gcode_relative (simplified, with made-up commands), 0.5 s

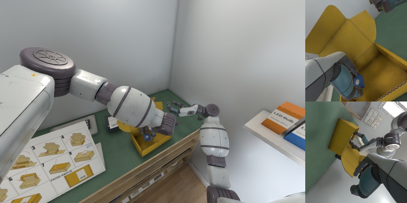R 679 -250 1060, 86 51 1, -51 86 7, 32, tips 21 31 153, 30 84 154, 6 84 154. L 535 -46 951, -5 24 -97, -92 -40 -5, 40, tips 21 -20 154, 30 -76 157, 6 -83 154. Base. Camera 151 -16 1529, 77 -14 -62, -18 -98 0

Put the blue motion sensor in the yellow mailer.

T1 G91 G1 X0.0 Y0.0 Z0.0 A0.0 B0.0 C0.0 S31.9
T2 G91 G1 X0.4 Y-0.6 Z-36.3 A0.1 B0.1 C-0.5 S23.2
T2 M100 (thumb) -0.4 1.3 -0.2
T2 M100 (index) 0.3 -1.0 0.3
T2 M100 (middle) 0.0 -0.8 0.0
M100 (base) 0.3 0.2 0.0
